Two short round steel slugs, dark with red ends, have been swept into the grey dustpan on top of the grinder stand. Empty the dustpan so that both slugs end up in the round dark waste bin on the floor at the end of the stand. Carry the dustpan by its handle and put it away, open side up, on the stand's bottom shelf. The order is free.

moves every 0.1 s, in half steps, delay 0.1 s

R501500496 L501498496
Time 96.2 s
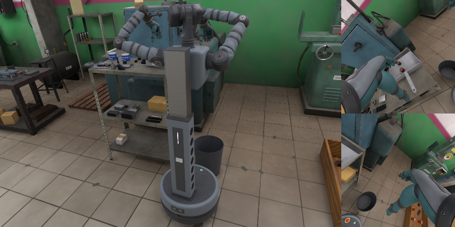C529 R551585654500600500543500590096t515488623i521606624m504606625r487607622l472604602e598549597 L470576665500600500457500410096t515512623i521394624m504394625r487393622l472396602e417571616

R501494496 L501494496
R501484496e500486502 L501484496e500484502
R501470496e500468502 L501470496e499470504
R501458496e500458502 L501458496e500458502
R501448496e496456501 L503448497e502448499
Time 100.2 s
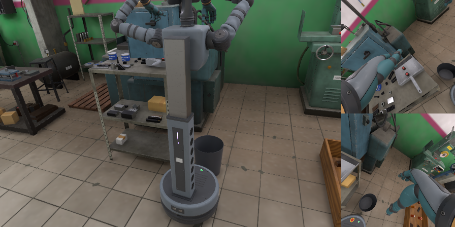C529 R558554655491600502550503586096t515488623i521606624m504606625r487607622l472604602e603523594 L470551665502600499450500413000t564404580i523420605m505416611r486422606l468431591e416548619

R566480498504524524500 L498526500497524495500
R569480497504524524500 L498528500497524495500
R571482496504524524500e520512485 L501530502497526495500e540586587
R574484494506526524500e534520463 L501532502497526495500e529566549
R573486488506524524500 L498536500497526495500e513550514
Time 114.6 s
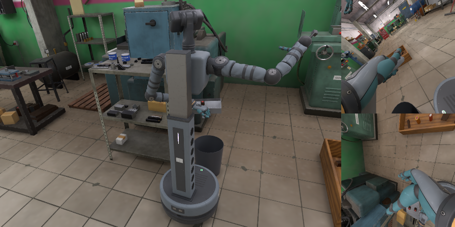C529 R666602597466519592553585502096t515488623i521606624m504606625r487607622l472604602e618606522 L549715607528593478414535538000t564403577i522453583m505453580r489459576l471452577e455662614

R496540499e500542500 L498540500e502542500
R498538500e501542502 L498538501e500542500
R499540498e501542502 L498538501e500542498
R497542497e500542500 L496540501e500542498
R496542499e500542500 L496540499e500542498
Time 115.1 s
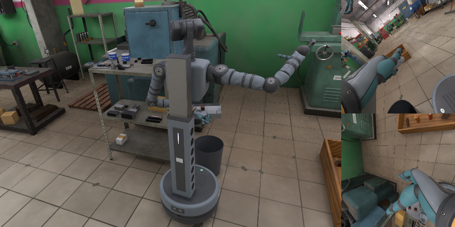C529 R666615597466519592553585502096t515488623i521606624m504606625r487607622l472604602e618620522 L549728607528593478414535538000t564403577i522453583m505453580r489459576l471452577e455676614

R496538499e501540502 L498536500e500542500
R496540499e502540500 L498538501e502542500
R498540500e500540500 L498540501e500542500
R498540500e500542500 L498540501e500542498
R496540499e500542500 L498540501e500542498
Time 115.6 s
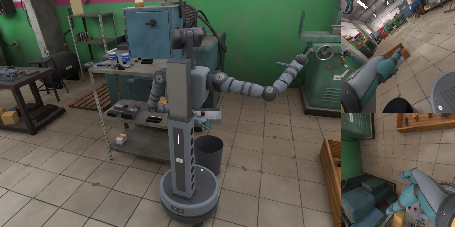C529 R666626597466519592553585502096t515488623i521606624m504606625r487607622l472604602e618631522 L549739607528593478414535538000t564403577i522453583m505453580r489459576l471452577e455688614

R496538499e500542500 L498538500e500542500
R498538500e501542502 L498538500e500542500
R498538500e501542502 L498538501e500542500
R497538497e500542500 L498538501e500542498
R497536497e501540502 L496534501e498540500
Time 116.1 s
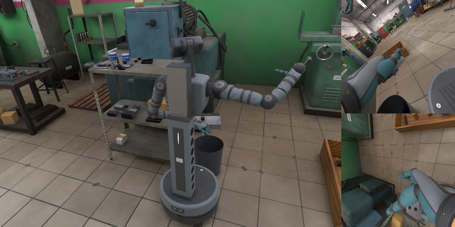C529 R666638597466519592553585502096t515488623i521606624m504606625r487607622l472604602e618643522 L549751607528593478414535538000t564403577i522453583m505453580r489459576l471452577e455700614

R496530499e503538505 L498526500e498538500
R498522500e503528505 L498520500e498532500
R498512500e501516502 L498512501e500520500
R496506499 L498506501e502508499
L498500501
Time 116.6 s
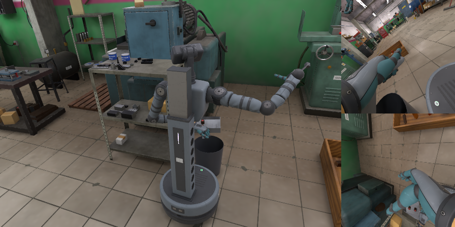C529 R666644597466519592553585502096t515488623i521606624m504606625r487607622l472604602e619649523 L549757607528593478414535538000t564403577i522453583m505453580r489459576l471452577e454706614

hold
hold
L504514501505506503500
L509534498502514507500
L508550484500520508500
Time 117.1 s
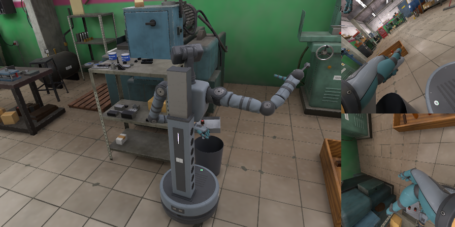C529 R665645597466519592553585502096t515488623i521606624m504606625r487607622l472604602e619649522 L550760607526594477415534541000t564403577i522453583m505453580r489459576l471452576e458707616

R498498500 L503560466500522508500
L490562442500518508500
L482556427500512506500
L476548417501508502500
L472542414502504500500
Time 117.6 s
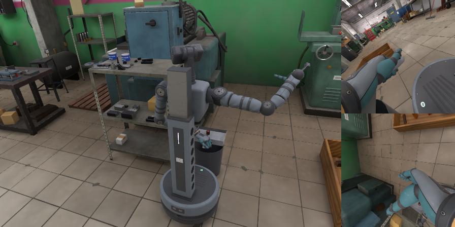C529 R666644597466519592553585502096t515488623i521606624m504606625r487607622l472604602e619649522 L548776592514593467420530552000t565403577i522453583m505453580r489458576l471452577e466711611

L469538412502502500500
L468534413500502500500
L469530418498502500500
L472524423498500501500
L479510439495500503500
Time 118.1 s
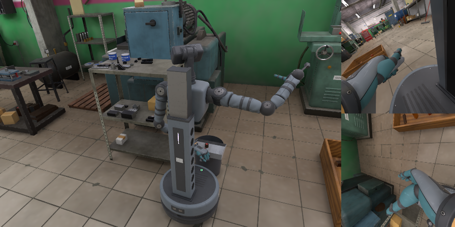C529 R666644597466519592553585502096t515488623i521606624m504606625r487607622l472604602e619649522 L540785570512592462420532552000t565403577i522453583m505453580r489458576l471452577e465711601

L484494457491502504500
L492480482488502505500
L498470500490500506500
L501470511495500503500
L502474509496500501500
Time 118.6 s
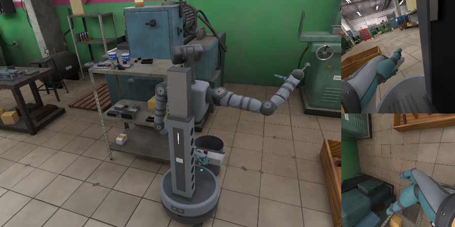C529 R666645597466519592553585502096t515488623i521606624m504606625r487607622l472604602e619649523 L537782560506585448418534547000t565403577i522453583m505453580r489458576l471452577e465711599

L502478507498500501500
L502478507498500501500
L502478509498500501500
L502478509498500501500
L502478509500500502500
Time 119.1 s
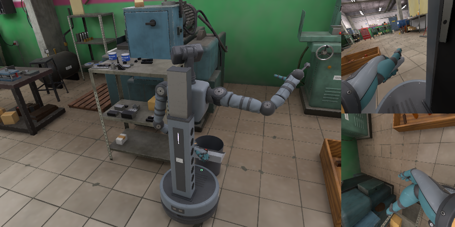C529 R666645597466519592553585502096t515488623i521606624m504606625r487607622l472604602e619649522 L538776562503581441417535544000t565403577i522453583m505453580r489458576l471452577e464711601

L502476509500500502500
L503478511498500501500
L503478511498500501500
L504478509498500501500
L504478509498500501500
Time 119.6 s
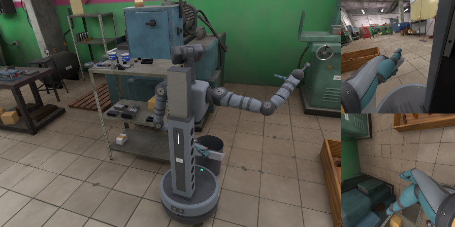C529 R666645597466519592553585502096t515488623i521606624m504606625r487607622l472604602e619649522 L539770564500576435416536541000t565403577i522453583m505453580r489458576l471452577e464711603

L503478511498500501500
L503478511500500500500
L503478511500500502500
L502480509495500503500i500501498m500501498r500500498l500501499
L501482511494500500500
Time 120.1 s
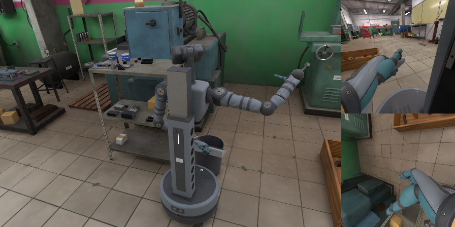C529 R666644597466519592553585502096t515488623i521606624m504606625r487607622l472604602e619649522 L540764566498572430415536539000t565404578i522454582m505453579r489458574l471452576e464711605

L502482509494500500500
L500488506498500501500r500500499
L500496502500500500500
hold
hold
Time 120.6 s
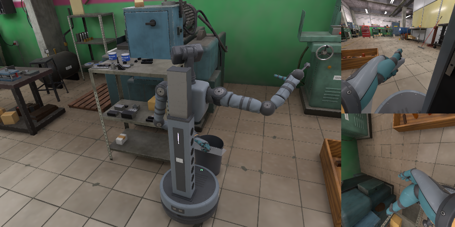C529 R666645597466519592553585502096t515488623i521606624m504606625r487607622l472604602e619649522 L541760568497567426414536536000t565404578i522454582m505454579r489458573l471453575e465711607

hold
hold
L500498498
hold
L500500498
hold
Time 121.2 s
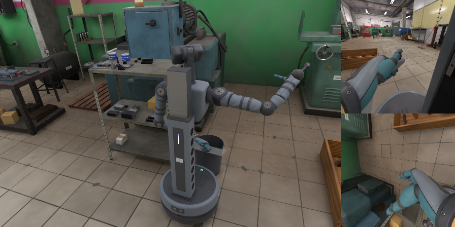C529 R666645597466519592553585502096t515488623i521606624m504606625r487607622l472604602e619649522 L541760568497567426414536536000t565404578i522454582m505454579r489458574l471453575e465711607

hold
hold
L487490501496494501500
L472480503491488502500
L460474504489484501500
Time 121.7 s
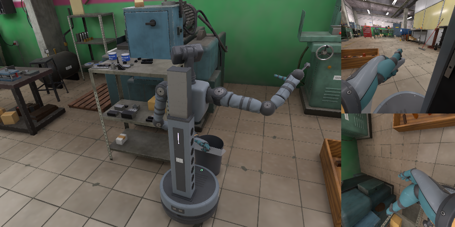C529 R666645597466519592553585502096t515488623i521606624m504606625r487607622l472604602e619649522 L538758568500564423412537531000t565404578i522454582m505454579r489458574l471453575e461710606

L451470504485480502500
L441468504483476504500
L433468503483474504500
L427472504483474504500
L421478502483472504500
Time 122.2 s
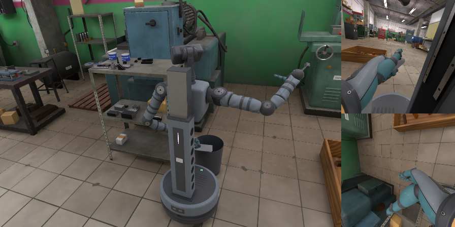C529 R665644597466519592553585502096t515488623i521606624m504606625r487607622l472604602e619649522 L522750569516550415407536503000t565404579i522454582m505454579r489458573l471453575e440701600

L411484502483472504500
L402490502483474502500
L399500501487476503500
L398506496489476503500
L396510494493474502500
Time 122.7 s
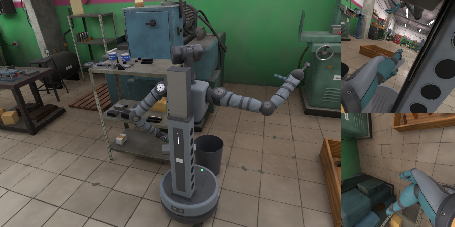C529 R665644597466519592553585502096t515488623i521606624m504606625r487607622l472604602e619649523 L500747569535538415408532477000t565404579i522454582m505454578r489458573l471453575e427689593

L398514495500474500500
L403518492506472500500e488474474
L412520490512470501500
L422522488518472503500
L435522489520472503500
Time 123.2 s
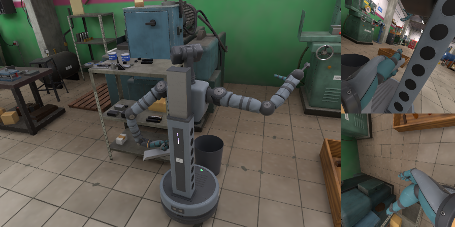C529 R665644596466519592553585502096t515488623i521606624m504606625r487607622l472604602e619649523 L474751568557541429418533453000t565404579i522454582m505454578r489458573l471453575e422680585

L444520494522474504500
L450518502523476506500
L455516513525478506500e515506475
L459512524525478506500e517508475
L462508536525476508500e514506477
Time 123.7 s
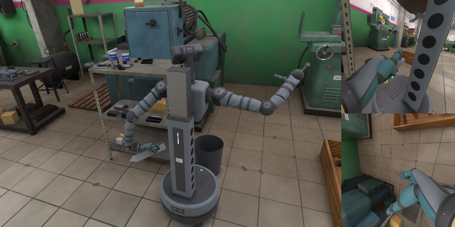C529 R665644596466519592553585502096t515488623i521606624m504606625r487607622l472604602e619649523 L459757572570557458431542441000t565404579i522454582m505454578r489458573l471453575e427682576

L466506545524478510500e513504481
L470504554524480510500e511502482
L472502561524480510500e508500485
L474500561524482510500e507498487
L477498558522484512500e510500486
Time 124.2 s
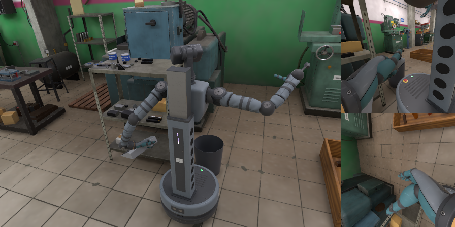C529 R665644596466519592553585502096t515488623i521606624m504606625r487607622l472604602e619649523 L451758588571569486439550438000t565404579i522454582m505455578r489459573l471453575e430684572

L482498553518486511500e510500484
L486498548515488508500e506500491
L487496542513490507500e504500491
L489496534510492509500e509500488
L494498517e507500489
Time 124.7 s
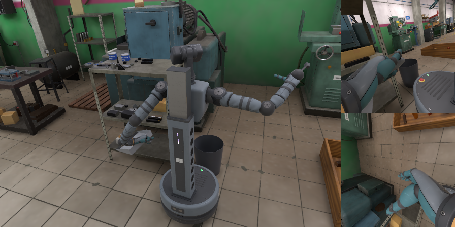C529 R665644596466519592553585502096t515488623i521606624m504606625r487607622l472604602e619649523 L447757600567574501442553438000t565404578i522454582m505455579r489459574l471453575e431684571

L499500506503498503500
hold
L498500500
L498500500501500504500
hold
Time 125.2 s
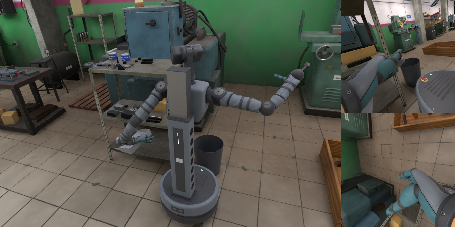C529 R665644596466519592553585502096t515488623i521606624m504606625r487607622l472604602e619649523 L447757601566575503442553438000t565404578i522454582m505455579r489459574l471453575e432685570

hold
hold
R500504500 L498506500
R500512500e500514500 L498514500e500512500
R498522500e500526500 L500522500e499522498
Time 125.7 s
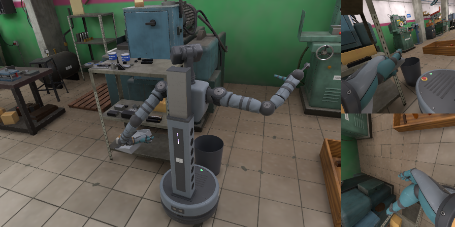C529 R665645596466519592553585502096t515488623i521606624m504606625r487607622l472604602e619649522 L447758601565576502442552438000t565404578i522454582m505455579r489459574l471453575e432685570

R498530501e500532500 L500528500e499528496
R500536502e499534498 L498536500e500536502
R500542500e497534495 L498542501e500542506
R498538500e497534497 L500538502e500538502
R498534501e499534498 L498534500e498534500
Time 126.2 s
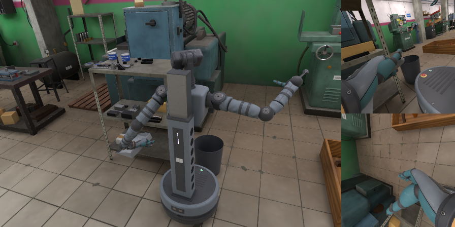C529 R665656596466519592553585502096t515488623i521606624m504606625r487607622l472604602e618660522 L447769601566575502442553438000t565404578i522454582m505455579r489459574l471453575e433696571

R500532502e500532500 L498532500e499530498
R500528500e502530500 L498530501e497528495
R500530500e500532500 L498532501e497532495
R498534501e500536500 L498534501e499534496
R500534502e500536500 L500534500e499534496
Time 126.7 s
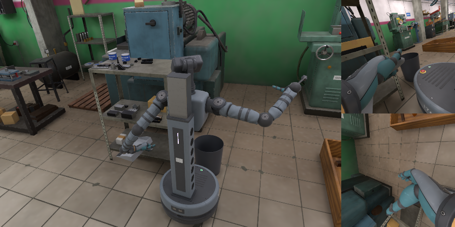C529 R665664596466519592553585502096t515488623i521606624m504606625r487607622l472604602e618667522 L447777601565576502442552438000t565404578i522454582m505455579r489459574l471453575e433703571

R500534500e500534500 L500534500e499534498
R500532500e500532500 L498532500e499532498
R498530500e500532500 L498530501e497530495
R498532501e500532500 L498532500e497532495
R500532502e500534500 L500532500e497532495
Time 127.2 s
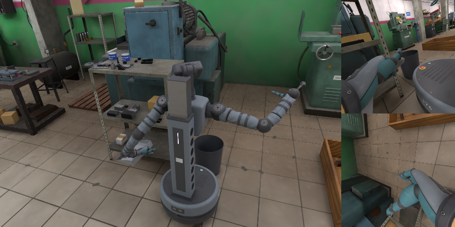C529 R665674596466519592553585502096t515488623i521606624m504606625r487607622l472604602e618678522 L447787601565576502442552438000t565404578i522454582m505455579r489459574l471453575e433714571

R500532500e500534500 L500534500e499532498
R500532500e500532500 L498532500e499532498
R498530500e500530500 L498530501e499530496
R498532501e500532498 L498532501e499532498
R500532502e500532500 L500532500e499532498
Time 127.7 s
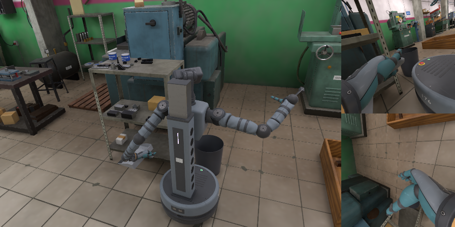C529 R665683596466519592553585502096t515488623i521606624m504606625r487607622l472604602e618687522 L447796601565576502442552438000t565404578i522454582m505455579r489459574l471453575e433723572

R500528500e500530500 L500530500e499530496
R500528500e500530500 L498530500e497528495
R500532502e500532500 L498532500e497530495
R500532502e500534500 L498534500e499532496
R498532500e500534500 L500532500e499532496
